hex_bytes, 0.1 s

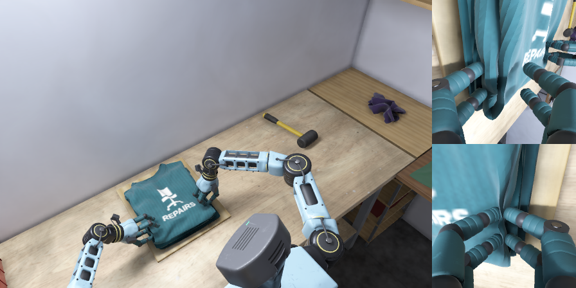R -99 1102 784, -20 97 -14, 80 24 54, 1, tips 19 -10 129, 19 7 128, -19 8 129, -19 -8 128. L -297 1082 648, 63 61 47, 49 -79 38, 43, tips 18 30 132, 19 -30 131, -19 -30 131, -19 29 131. Base. Camera 2049, -3 71 71, 100 5 0

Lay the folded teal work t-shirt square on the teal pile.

7F87F38038207FD801FFF8008217DC8007CA7CD8007C87CE8008347CD8008008008008008009CD800800800800800800800800800800800800800800800
